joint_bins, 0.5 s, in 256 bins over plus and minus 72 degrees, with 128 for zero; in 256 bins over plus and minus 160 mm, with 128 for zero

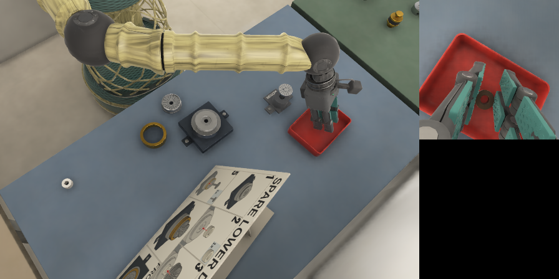R joints 97 2 86 60 83 68 34, 974 221 52, 41 20 -89, 43 -90 0, 23. Torso joints 438. Camera 1093 -262 776, -30 24 -92, 55 84 4

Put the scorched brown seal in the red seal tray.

127 128 127 129 127 126 129 19 128
